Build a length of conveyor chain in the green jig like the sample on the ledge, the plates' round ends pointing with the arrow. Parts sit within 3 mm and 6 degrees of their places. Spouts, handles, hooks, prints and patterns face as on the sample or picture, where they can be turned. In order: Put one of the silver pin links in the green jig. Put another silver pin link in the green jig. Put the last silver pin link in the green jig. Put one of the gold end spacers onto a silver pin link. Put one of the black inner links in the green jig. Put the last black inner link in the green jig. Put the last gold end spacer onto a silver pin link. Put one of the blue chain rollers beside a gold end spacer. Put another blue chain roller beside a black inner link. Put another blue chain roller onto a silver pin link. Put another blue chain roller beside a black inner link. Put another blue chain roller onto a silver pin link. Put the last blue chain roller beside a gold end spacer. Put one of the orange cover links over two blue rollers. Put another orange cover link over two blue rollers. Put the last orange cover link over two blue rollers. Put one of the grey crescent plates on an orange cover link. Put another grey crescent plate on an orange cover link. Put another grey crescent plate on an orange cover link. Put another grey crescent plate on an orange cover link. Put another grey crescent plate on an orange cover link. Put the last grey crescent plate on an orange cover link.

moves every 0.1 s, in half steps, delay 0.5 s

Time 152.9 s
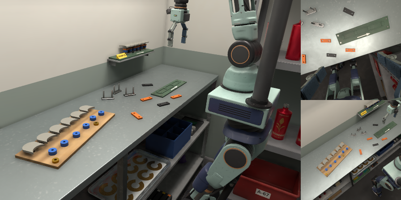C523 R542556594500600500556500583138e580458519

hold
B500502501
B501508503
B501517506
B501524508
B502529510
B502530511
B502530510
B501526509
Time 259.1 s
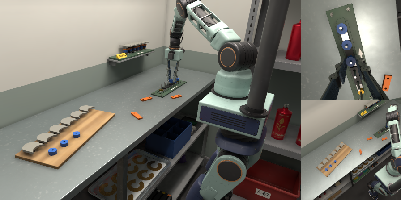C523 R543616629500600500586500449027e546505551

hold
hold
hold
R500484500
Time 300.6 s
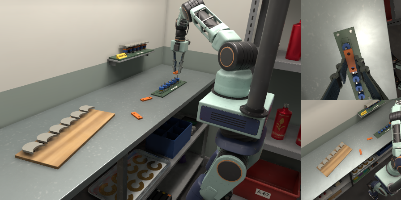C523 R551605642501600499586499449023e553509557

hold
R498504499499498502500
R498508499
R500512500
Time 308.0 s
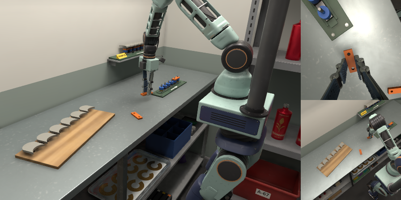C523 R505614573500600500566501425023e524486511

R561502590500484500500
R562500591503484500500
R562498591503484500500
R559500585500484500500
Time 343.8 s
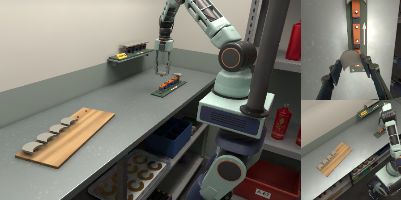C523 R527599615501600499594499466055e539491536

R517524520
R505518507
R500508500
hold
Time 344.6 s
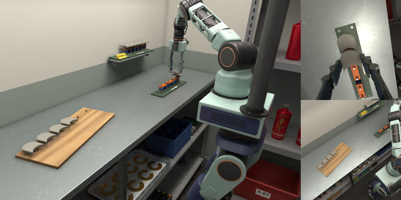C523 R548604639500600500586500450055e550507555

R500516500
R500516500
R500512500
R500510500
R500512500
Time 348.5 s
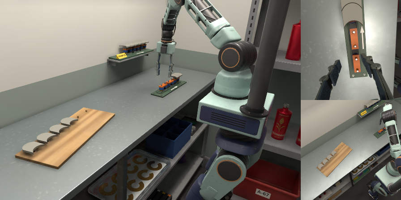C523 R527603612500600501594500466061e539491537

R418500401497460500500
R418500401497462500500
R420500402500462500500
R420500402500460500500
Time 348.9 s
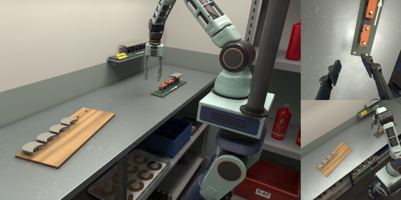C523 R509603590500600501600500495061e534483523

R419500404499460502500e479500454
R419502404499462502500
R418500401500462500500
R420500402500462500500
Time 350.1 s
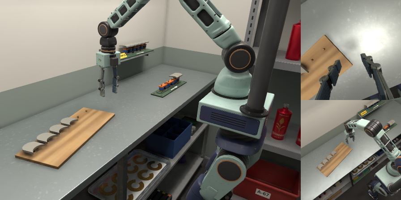C523 R455603522501600500563499578061e520483490

R430516416499482502500
R441532430499488502500
R462546455
R481550479500498503500
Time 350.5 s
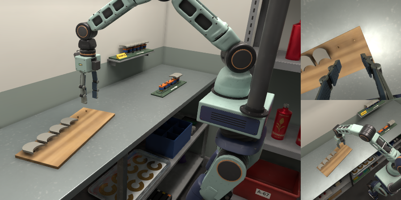C523 R440603503501600500543499590061e515488485

R492538494
R497524497
R500510500500500500500
hold
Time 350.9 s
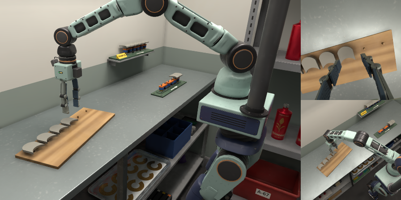C523 R426608486501600500531500595061e507501479

hold
hold
R500506500
R500510500
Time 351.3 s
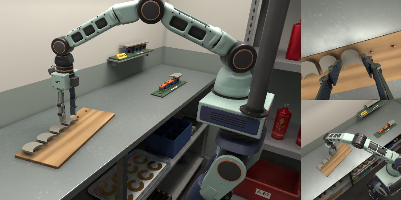C523 R424615484500600500531500595061e504507477

R500514500
R500514500
R500514500
R500510500
hold
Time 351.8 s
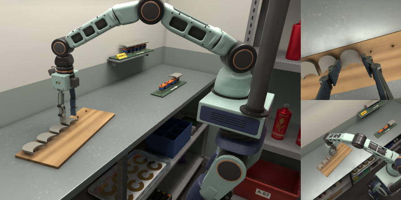C523 R424616484500600500531500595061e504507477

R500502500500500500483
R500500497
hold
R500500500
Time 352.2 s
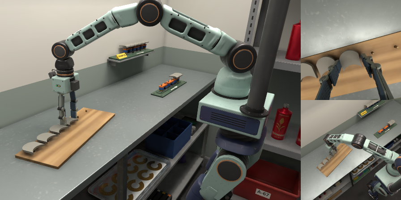C523 R424619484500600500531500595061e503509477

hold
hold
R500490500
R500480500
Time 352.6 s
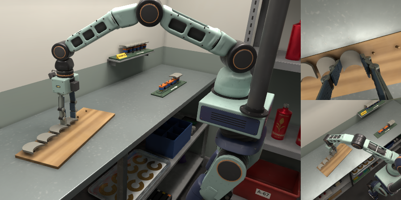C523 R424619484500600500531500595055e503509477

R500468500
R502456501
R511436512500504500500
R525424529500508500500
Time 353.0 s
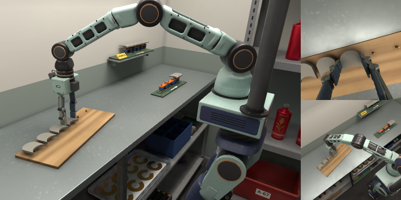C523 R424619484500600500531500595055e503509477

R545438553498512499500e537438512
R562462575498516499500e540440520
R575484588498524499500
R583494597501532498500
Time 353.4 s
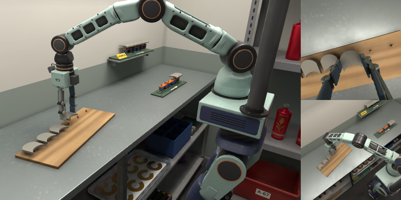C523 R425611484500600500531500595055e505505477

R583500597501538498500
R583500597500540497500
R583500597500540497500
R582500599501542498500
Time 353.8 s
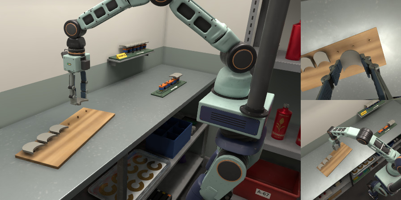C523 R435600497499600500541501591055e512492480

R583500597501542498500
R583500597500540500500
R584502599500540500500
R582500599500542500500
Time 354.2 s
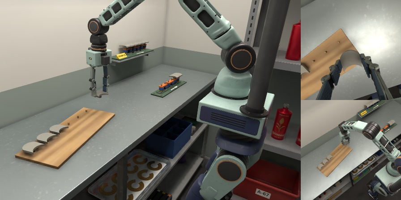C523 R453599519500600500565500576055e521482488

R583500597500542497500
R580500598500540497500
R581500596501540498500
R582500599503542500500
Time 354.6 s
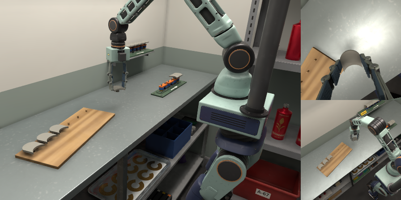C523 R471599541500600500585501552055e527478496

R583500597501540498500e508512543
R582500599500540500500e507518548
R582500599500542500500
R582500599501540498500
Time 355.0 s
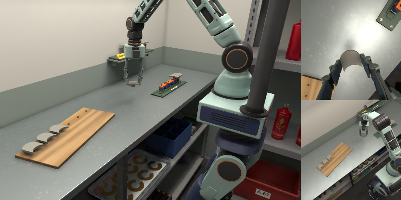C523 R491599566500600499598500519055e532477507

R583500597501540498500
R582500599503538500500
R582498599503534500500
R581498596502528501500
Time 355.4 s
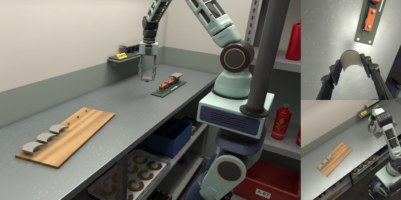C523 R506599585500600499600500492055e533479515

R575500588502520501500
R567502579501514498500
R551512561501508498500
R534522541
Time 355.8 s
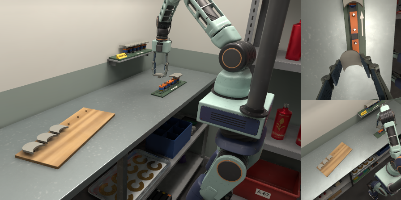C523 R524599606501600499593499463055e537486528

R518524523
R504518508
hold
R498502499
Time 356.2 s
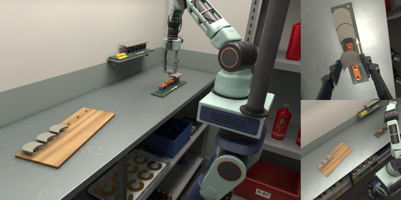C523 R539600625501600499587499450055e543495543

hold
hold
R500508500
R502516501500502500500
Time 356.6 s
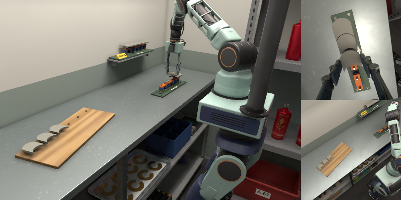C523 R542604629501600500587499450055e545500548

R502518501
R500512500
R500510500
R500510500
R500508500
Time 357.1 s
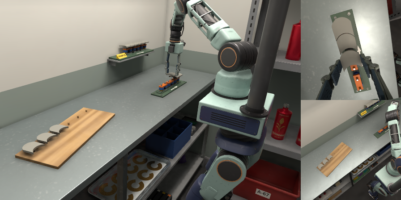C523 R542605629501600500586499450055e545500548

hold
hold
R500510500
R500518500
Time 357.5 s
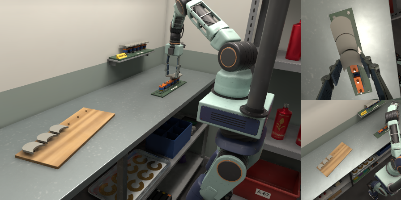C523 R542608629501600500586499449055e545502549

R500524500
R500528500
R500528500
R500528500
hold
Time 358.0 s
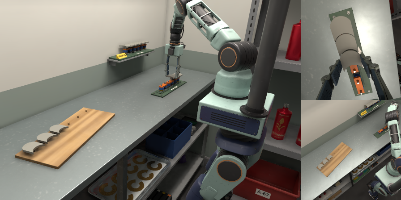C523 R542609629501600500586500449055e545502549

hold
R500516500
R500504500
R500502500
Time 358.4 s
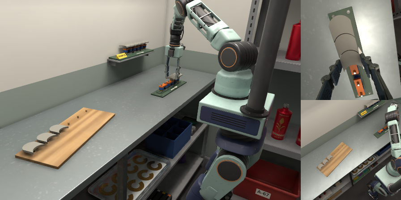C523 R543611629500600500586500449055e545503550

R500502500500500500510
R500502500500500500506
hold
hold
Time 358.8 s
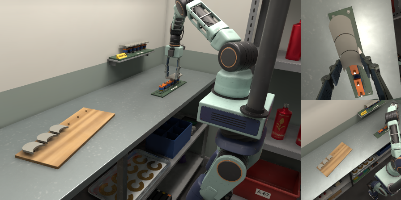C523 R542611629500600500586500449055e545503550

hold
hold
R500484500
R497468495
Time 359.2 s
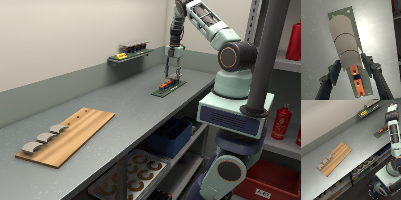C523 R543611629500600500586500449061e545503549

R484462479500498500500e486474476
R468466458500496500500
R445480431500490500500
R431494411498486499500
R420500399498480499500
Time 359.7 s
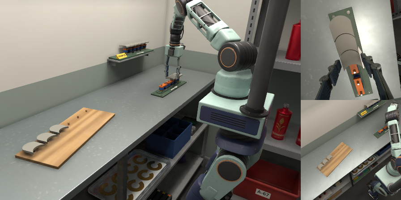C523 R542609629501600500586500449061e545502549

R418500398500474500500
R421500398499466502500
R419500397497462500500
R419500397498462499500
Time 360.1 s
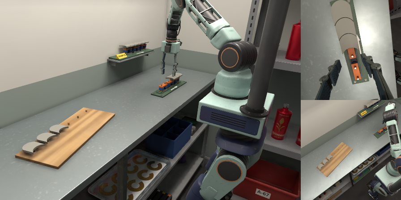C523 R534603618500600500589500454061e541494541

R419500397498462499500
R421500398500460500500e482482441
R420502399499460502500
R420500399497462500500
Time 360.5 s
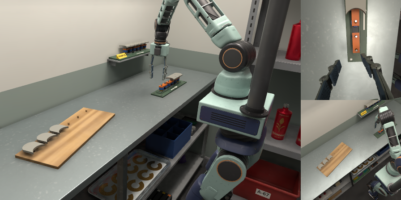C523 R517603595500600500597500474061e536484526

R419500397498462499500
R420500399500462500500
R418500398499460502500
R420500399499460502500
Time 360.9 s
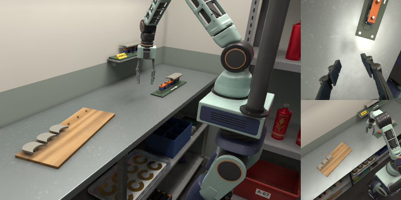C523 R499603573500600501600500503061e532479512

R419500397500462500500
R421500398500462500500
R418500398499460502500
R420500399499462502500
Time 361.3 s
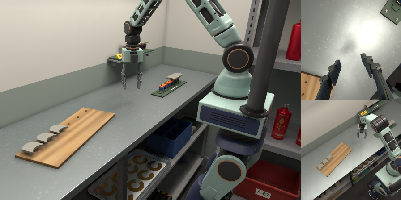C523 R482603550501600501595499532061e529477501

R418500398499462502500
R418500398499462502500e468530460
R421500401500462500500
R419500397500462500500
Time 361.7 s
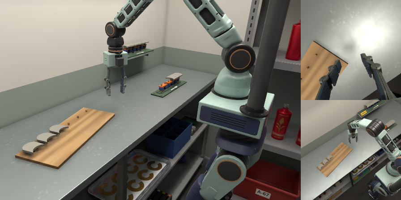C523 R465603528501600501581499558061e525478492

R420500399499464502500
R418500398499468502500
R420504402499474502500
R429516410499482502500
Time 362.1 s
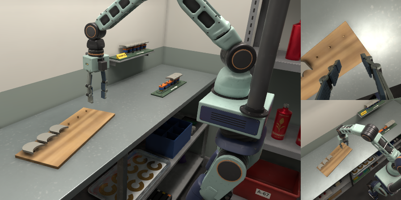C523 R447603505500600500561500579061e519484483

R441530427500490503500
R460544451500494503500
R478552476
R491540492
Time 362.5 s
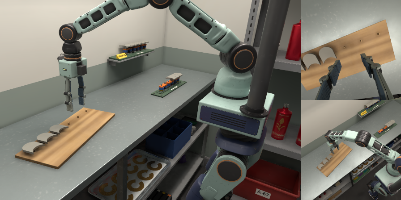C523 R430603482501600500538499592061e511494476

R497524497499500502500
R500510500
hold
hold
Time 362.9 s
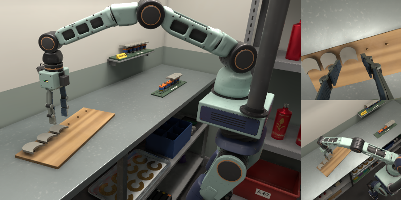C523 R420610468501600501531499595061e503510469

hold
R500504500
R500510500
R500514500
